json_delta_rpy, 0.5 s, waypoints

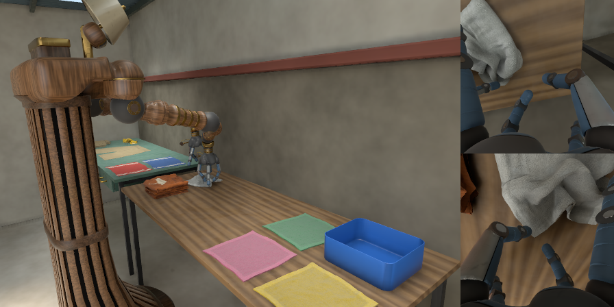R 731 151 56, -1 0 -100, 78 -62 -1, 36, tips 0 -28 179, 143 0 160, 0 27 179, -144 0 160. L 820 385 133, 13 0 -99, -42 91 -6, 34, tips 0 27 179, 146 0 158, 0 -26 179, -140 0 163. Base. Camera -379 -1419 649, 62 75 -22, 77 -64 -4

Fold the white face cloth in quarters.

{"right": {"position": {"x": 4.7, "y": -2.5, "z": -37.0}, "rotation": {"roll": 0.7, "pitch": 1.3, "yaw": -2.7}, "grip": 0.19, "thumb": {"thumb_x": 0.0, "thumb_y": -0.2, "thumb_z": 0.0}, "index": {"index_x": 3.3, "index_y": 0.0, "index_z": -3.3}, "middle": {"middle_x": 0.0, "middle_y": 0.3, "middle_z": 0.0}, "ring": {"ring_x": -3.5, "ring_y": 0.0, "ring_z": -3.4}}, "left": {"position": {"x": 0.0, "y": -0.1, "z": 0.0}, "thumb": {"thumb_x": 0.0, "thumb_y": -0.3, "thumb_z": 0.0}, "index": {"index_x": 0.6, "index_y": 0.0, "index_z": 0.0}, "middle": {"middle_x": 0.0, "middle_y": -0.9, "middle_z": 0.1}, "ring": {"ring_x": -5.6, "ring_y": 0.0, "ring_z": -5.7}}}
